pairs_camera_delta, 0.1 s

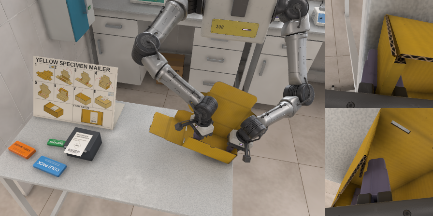R 151 125 1087, -7 72 69, -47 -64 61, 0. L 304 188 1140, -32 64 69, -92 -37 -9, 9. Base. Camera 1758, 2 -73 -69

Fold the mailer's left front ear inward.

R: position x=-45 y=-34 z=+6 rotation rx=+0.3 ry=+0.2 rz=-2.0 | L: position x=+0 y=+0 z=+1 rotation rx=+0.0 ry=+0.1 rz=+0.3 grip=-9 | base forward=+0 left=+0 turn_left=+0.0
